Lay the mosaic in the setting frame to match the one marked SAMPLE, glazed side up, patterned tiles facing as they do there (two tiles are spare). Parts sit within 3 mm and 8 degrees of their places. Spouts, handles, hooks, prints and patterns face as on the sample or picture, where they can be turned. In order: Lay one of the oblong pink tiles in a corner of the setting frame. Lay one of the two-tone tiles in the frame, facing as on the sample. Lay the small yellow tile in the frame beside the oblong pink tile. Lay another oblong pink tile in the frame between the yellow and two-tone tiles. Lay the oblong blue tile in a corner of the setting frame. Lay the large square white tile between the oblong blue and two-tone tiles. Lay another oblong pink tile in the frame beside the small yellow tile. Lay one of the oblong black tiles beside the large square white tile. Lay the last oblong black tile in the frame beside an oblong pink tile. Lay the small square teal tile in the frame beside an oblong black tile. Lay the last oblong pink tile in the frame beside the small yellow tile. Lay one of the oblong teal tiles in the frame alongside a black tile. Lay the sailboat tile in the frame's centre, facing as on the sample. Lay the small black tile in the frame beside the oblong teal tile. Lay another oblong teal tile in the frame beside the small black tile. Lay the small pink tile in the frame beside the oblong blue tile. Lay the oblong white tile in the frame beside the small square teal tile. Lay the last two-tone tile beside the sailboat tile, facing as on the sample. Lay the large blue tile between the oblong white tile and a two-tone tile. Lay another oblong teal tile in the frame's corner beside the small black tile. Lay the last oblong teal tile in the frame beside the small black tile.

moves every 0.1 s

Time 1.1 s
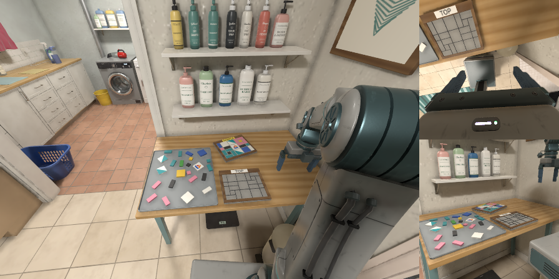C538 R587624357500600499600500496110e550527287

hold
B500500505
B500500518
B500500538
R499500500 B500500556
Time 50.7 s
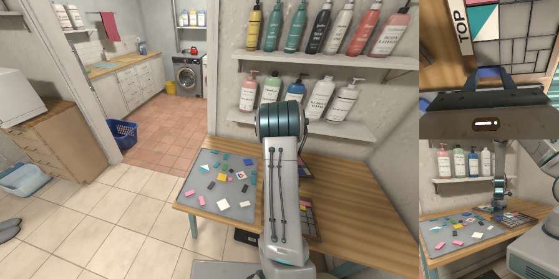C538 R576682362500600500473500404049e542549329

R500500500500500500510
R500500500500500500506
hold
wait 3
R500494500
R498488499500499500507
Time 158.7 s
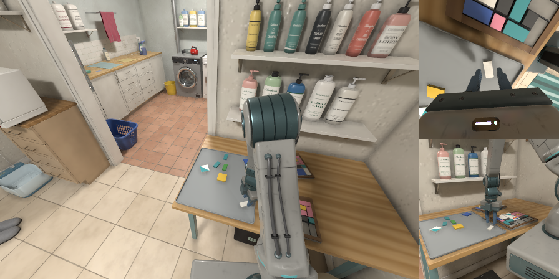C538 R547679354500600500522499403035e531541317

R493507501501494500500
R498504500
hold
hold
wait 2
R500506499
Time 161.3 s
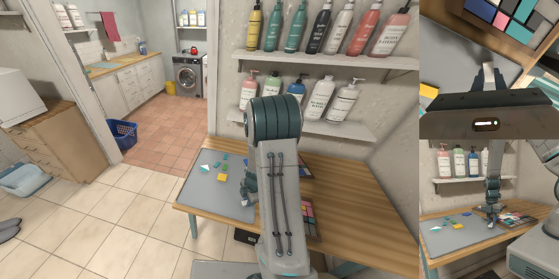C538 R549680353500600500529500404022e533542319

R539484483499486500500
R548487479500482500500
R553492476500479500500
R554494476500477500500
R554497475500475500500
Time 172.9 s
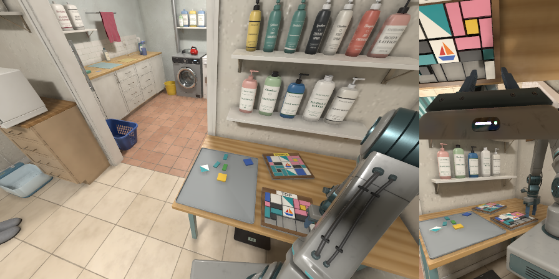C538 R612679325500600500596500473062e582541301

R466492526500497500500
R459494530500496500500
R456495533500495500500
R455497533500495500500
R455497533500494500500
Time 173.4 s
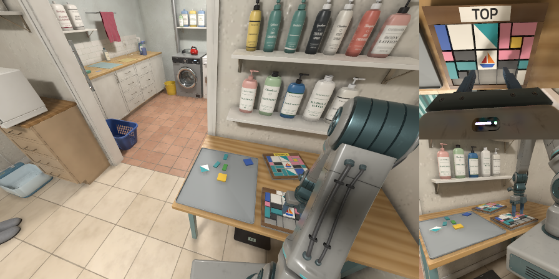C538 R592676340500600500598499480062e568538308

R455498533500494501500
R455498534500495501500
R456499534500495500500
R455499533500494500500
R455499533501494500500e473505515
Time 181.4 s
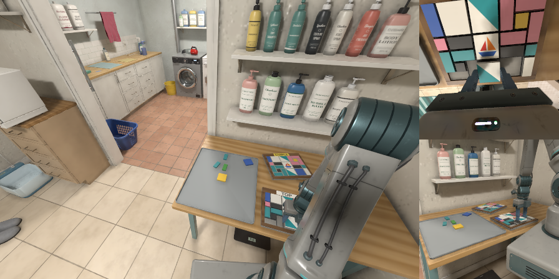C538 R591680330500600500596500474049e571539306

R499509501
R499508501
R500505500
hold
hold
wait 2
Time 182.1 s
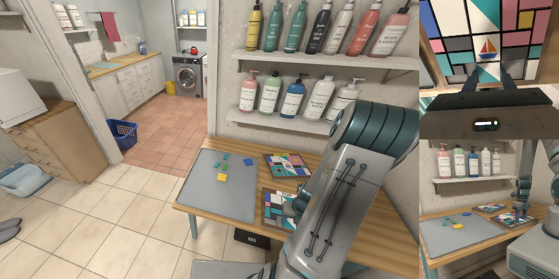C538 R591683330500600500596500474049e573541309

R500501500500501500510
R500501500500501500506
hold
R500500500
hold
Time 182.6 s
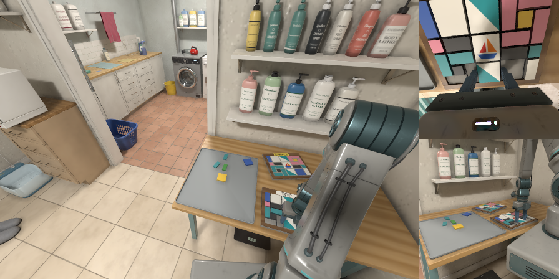C538 R591683330500600500596500473055e573541309

hold
hold
R500493500
R499486502500499500507
R496483512
R493486525500498500500
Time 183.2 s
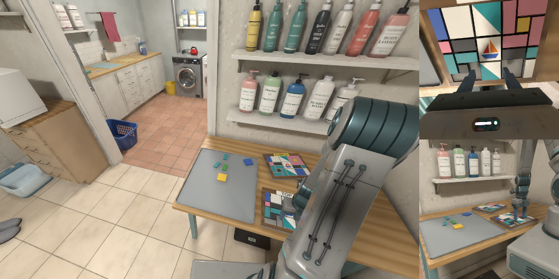C538 R590678333500600500597500474062e569538307

R489490539500496500500
R487493548500494500500
R485495552500493500500
R485496552500492500500
R486497552500492500500
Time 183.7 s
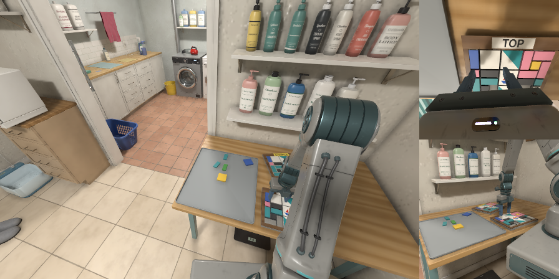C538 R583675357500600500599500485062e562541315

R486498551500493500500
R486499552500493500500
R485499552501492500500
R485500552501492500500
R485500551501492500500
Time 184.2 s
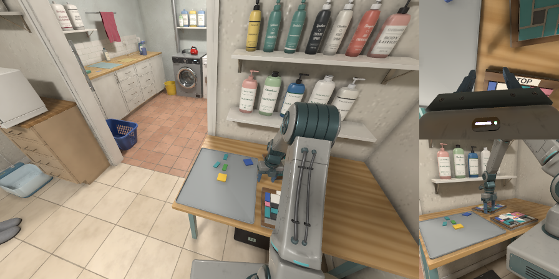C538 R576675384500600500600500498062e558549327

R486501551500493500500
R486502551500493500500
R486503552500493500500
R486504551501492500500
R486505548501492500500
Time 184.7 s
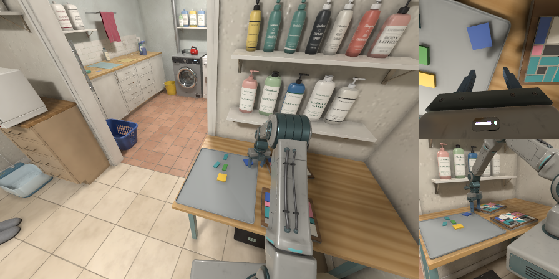C538 R568676410500600500599500511062e555563339

R487506544501492500500
R490507537500494500500
R493507529500495500500
R495506519
R497505511501498500500
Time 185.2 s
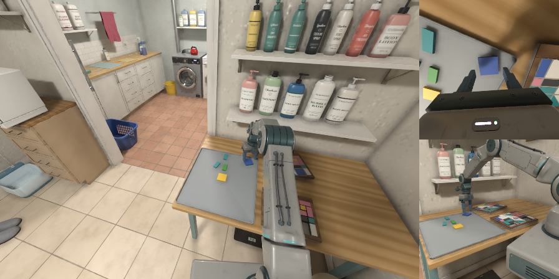C538 R564680425500600499598500520062e554578348

R499503504
R500502501
hold
hold
hold
R500505500
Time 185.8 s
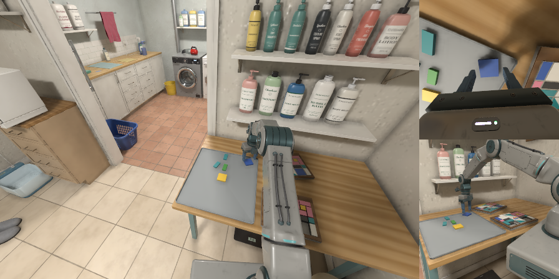C538 R564680426500600500598500521062e553580349

R499510500
R499513500
R500510500
R500507500
R500504500
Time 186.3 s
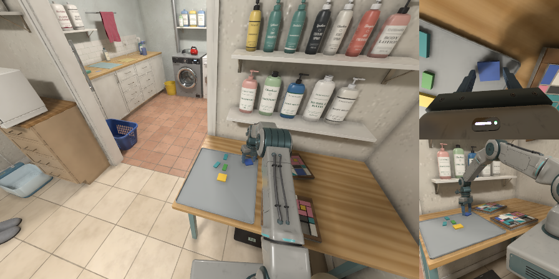C538 R564685426500600500598500521062e553582350

hold
hold
R501500500500501500483
hold
R500500500
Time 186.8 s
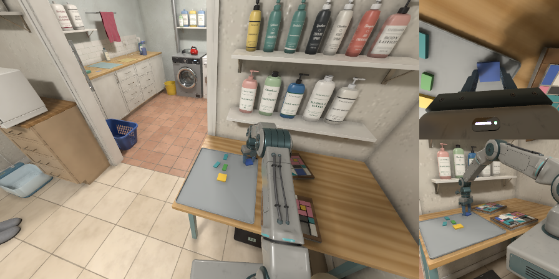C538 R564686426500600500598500520049e553583350

hold
R500500499500500500495
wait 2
R500500500
hold
R500496500
R500488500
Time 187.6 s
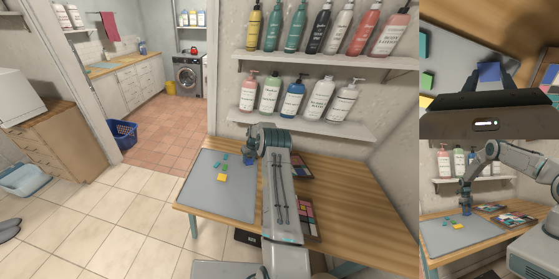C538 R564685425500600500598500520049e553582350

R502482494
R507481482500501500500
R513484468500503500500
R518487457500505501500
R521490450500507501500
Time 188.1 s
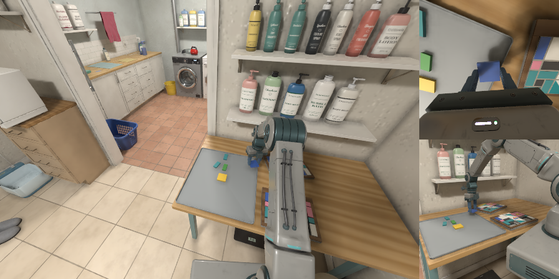C538 R570677412500600500599500515049e556569343

R522492447499507500500
R521494447499507500500
R521496448499508500500
R522497447500508500500
R521497447500508500500
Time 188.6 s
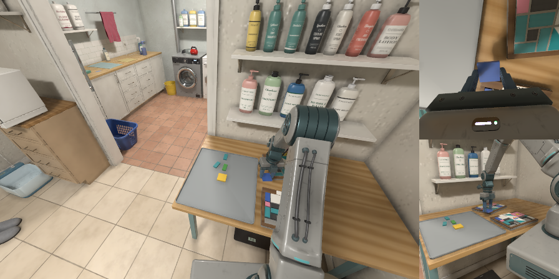C538 R580674385500600501600500502049e561552329

R521498447500507500500
R521499448499507500500
R522500448499507500500
R522500448499508500500
R522501447500508500500
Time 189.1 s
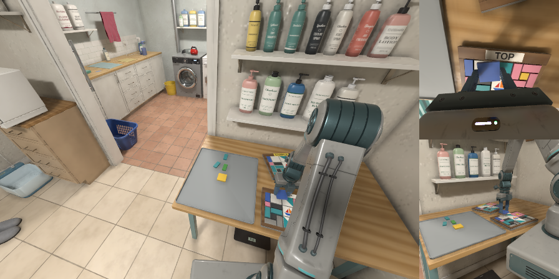C538 R591674358500600500599500488049e566543316

R521502447500508500500
R521503448500507500500
R520504450499507500500
R518506455499507500500
R515506463499506499500
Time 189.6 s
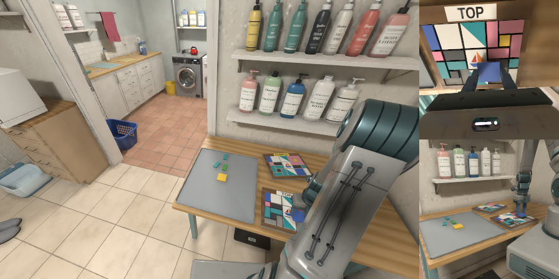C538 R601676333500600500597500476049e573539305

R511507472500504499500
R507506482500502500500
R504505489
R502503495
R501502498
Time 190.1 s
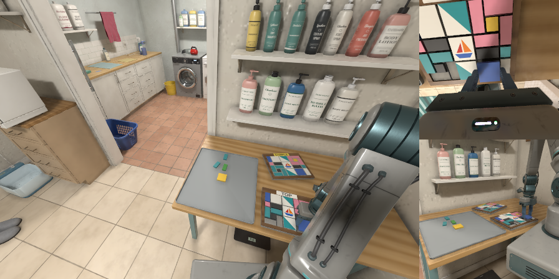C538 R604679326500600500596500473049e577539302

hold
hold
hold
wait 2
R499503501
R499505501
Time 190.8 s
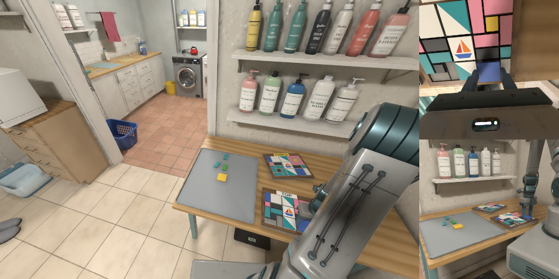C538 R604680326500600500596500473049e578540303

R499507501
R500506500
R500504500
hold
R500500500
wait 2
R500500500500500500510
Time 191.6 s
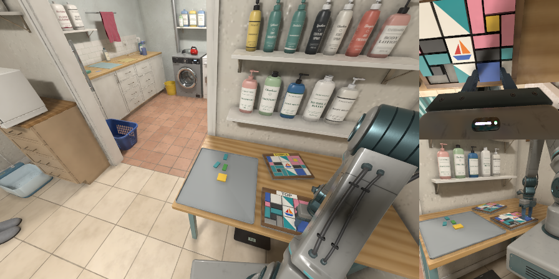C538 R604682327500600500596500473049e579541304

R500500500500500500506
hold
hold
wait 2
R500494500
R498489501500500500507
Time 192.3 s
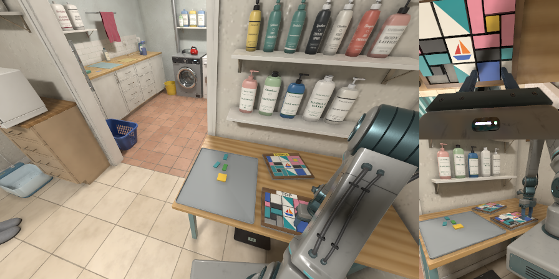C538 R604681327500600500596500473055e579541304

R490487510500498500500
R479489521500495500500
R469491532500491500500
R463493538500488500500
R461495541500486500500
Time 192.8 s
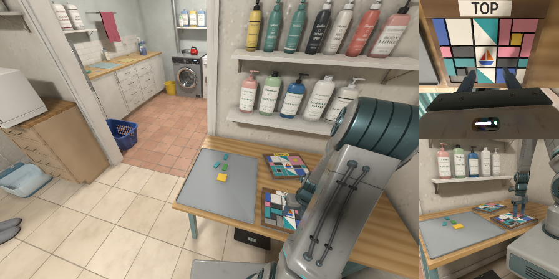C538 R593676338500600500599500484062e569538307

R460497542500485500500
R460498541500484500500
R460498541500484500500
R460499542500484500500
R460499542501484500500
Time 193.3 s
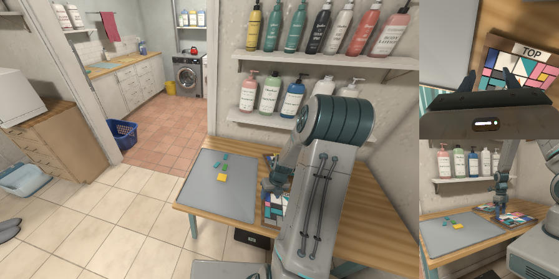C538 R572675359500600499599500512062e558541316

R461500541501484501500
R461500541500484501500e481512519
R461500541500485500500e480514520
R460500542500485500500
R460501541501484500500
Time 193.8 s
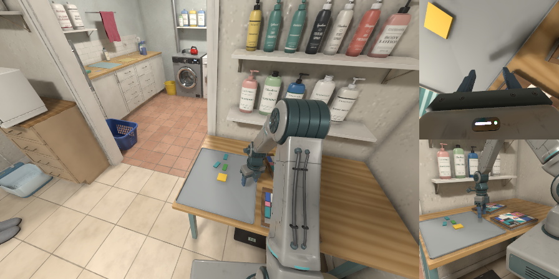C538 R552674380500600500592500538062e549547325

R461502541500484500500
R460503541500484500500
R460503541500484500500
R461504541501484500500
R461504541501485500500
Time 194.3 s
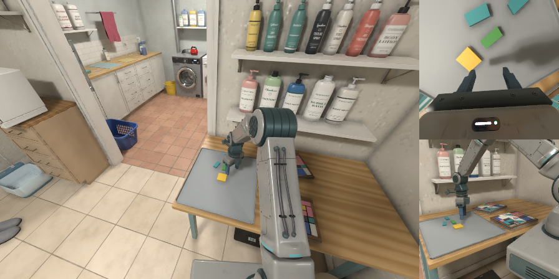C538 R532676401500600499578500563062e541558336

R463505539501485501500
R466506536500485501500
R472507529500486500500
R478507523501489500500
R486506515501493500500
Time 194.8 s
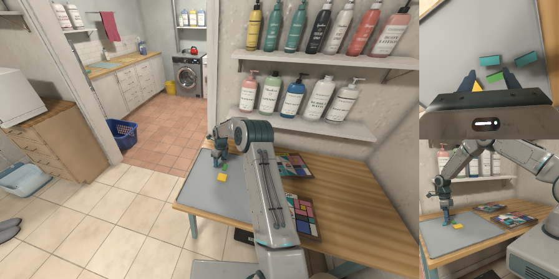C538 R516679417500600500560500580062e534573346

R493505508
R496503503500499500500
hold
R500500501
hold
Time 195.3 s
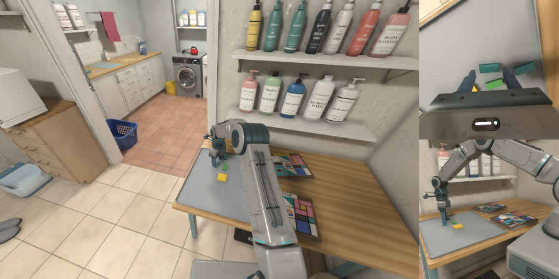C538 R514681420500600500558500582062e533576347

hold
hold
R500505500
R499510500500499500500
R499512500
R500510500
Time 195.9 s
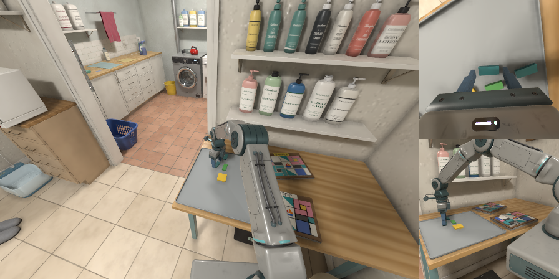C538 R514684420500600500557500582062e533578348

R500507500
R500504500
hold
hold
R501500500500500500483
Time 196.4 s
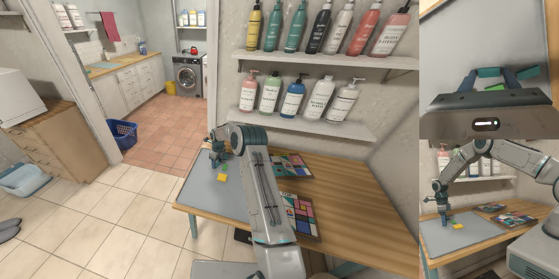C538 R514686420500600500557500582062e533579349

hold
R500500500
hold
hold
R500500500500500500495
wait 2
R500492500
R501485498500501500500
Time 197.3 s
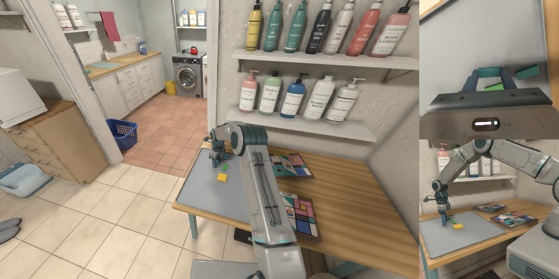C538 R514684420500600500557500582049e533578348

R507481489500503500500
R514483478500507500500
R522485466500511500500
R527488458500515500500
R530491454500517500500
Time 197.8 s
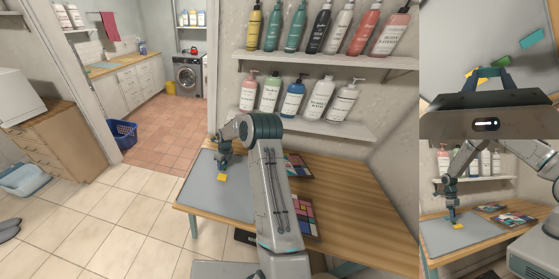C538 R523677405500600501571500571049e537563340

R530494454499519500500
R530495454499519500500
R531497454499519500500
R530497453500519500500
R530498454500520500500
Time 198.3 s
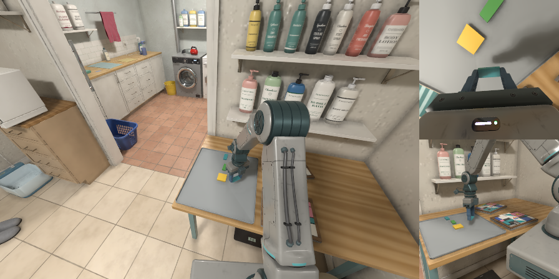C538 R538675382500600501590500543049e542548327

R530498454499520500500
R530499454499519500500
R530500453499519500500
R530501453500519500500
R530502454500519500500
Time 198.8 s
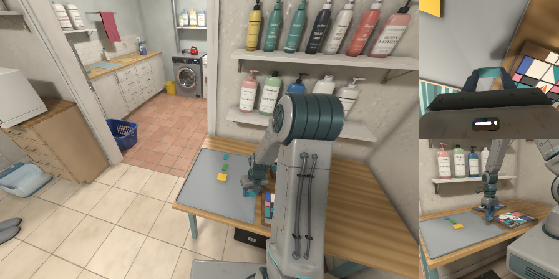C538 R554675358500600500599500510049e547539316

R530503454500519500500
R529504455499519500500
R528505457499519500500
R524506464499516500500
R519507471500513500500
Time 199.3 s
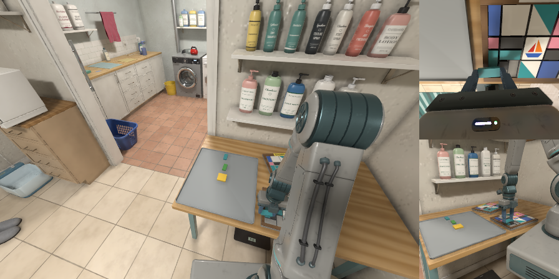C538 R567677337500600500598500479049e554536309

R513507480500509499500
R508506487
R504504494500502500500
hold
R501501500500500500500
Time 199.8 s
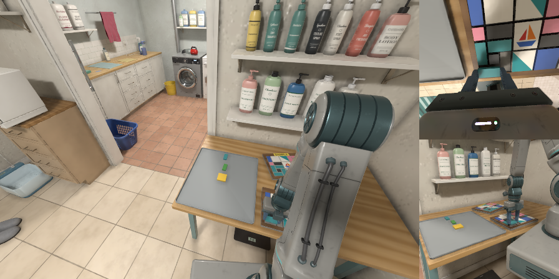C538 R570679332500600500596500472049e558536308

hold
hold
hold
hold
R500503499
R501507499
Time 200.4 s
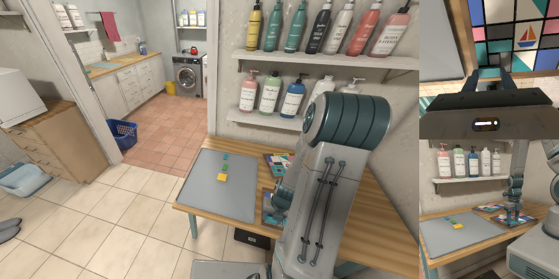C538 R570680332500600500596500473049e558537309

R501509499500499500500
R500508500
R500504500
R500502500
hold
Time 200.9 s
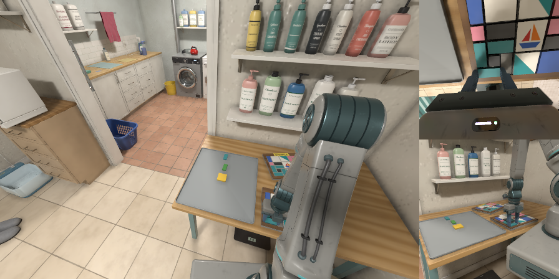C538 R571683332500600500596500474049e560539312

hold
hold
R500501500500500500510
R500500500500500500506
hold
R500500500
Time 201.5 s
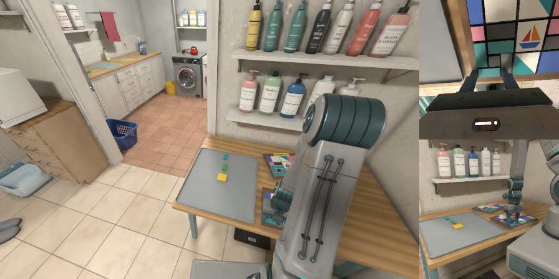C538 R571683332500600500596500474055e560539312

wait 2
R500494500
R499487502500500500480
R495485512
R490487525
R484491539
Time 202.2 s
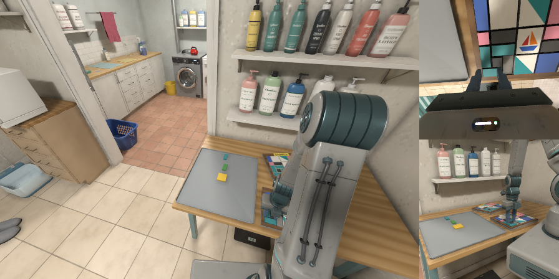C538 R569678337500600500596500474035e556536309

R481493547
R479495551
R480496551
R480497551
R479498551500499500500
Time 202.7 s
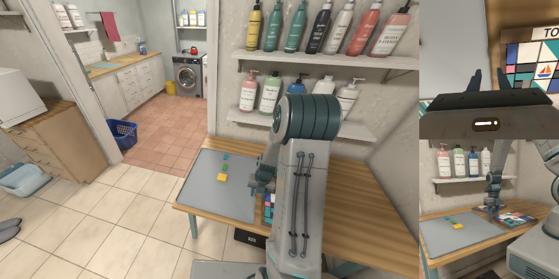C538 R559675362500600500596500474035e547541318

R479499551
R479499551
R480499551
R480500551
R480501550
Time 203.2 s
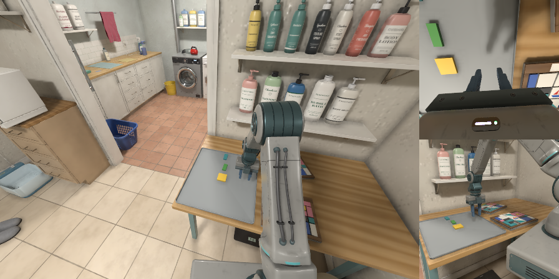C538 R548675388501600499597499474035e540550330

R480501550501499501500
R480501551
R480502551
R479503551
R480504550
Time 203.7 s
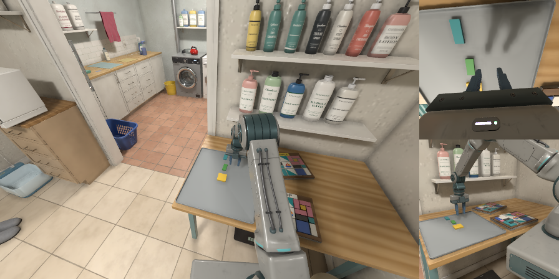C538 R538676414500600500597500475035e535566342

R481505548500499500500
R482506544
R485506537
R489506529
R493506519
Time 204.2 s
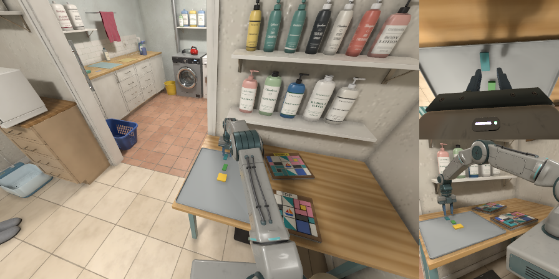C538 R530679434500600499597500476035e532588352

R496505511
R498503505
hold
hold
hold
hold
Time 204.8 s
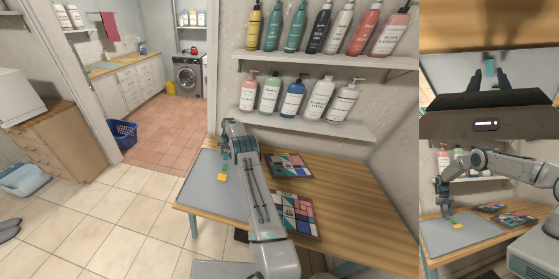C538 R529680437500600500597500476035e532593354

R501505500500501500500
R502510500500503500500
R502512500
R501510501
R500507500
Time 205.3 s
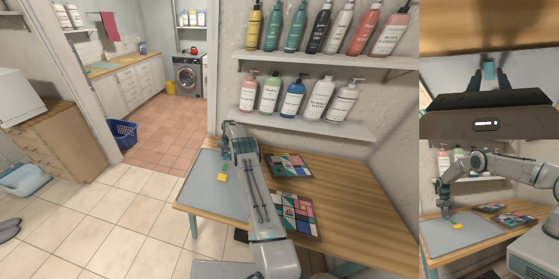C538 R529684437500600500596500473035e532595355

hold
hold
R500500500
R500500500500501500483
hold
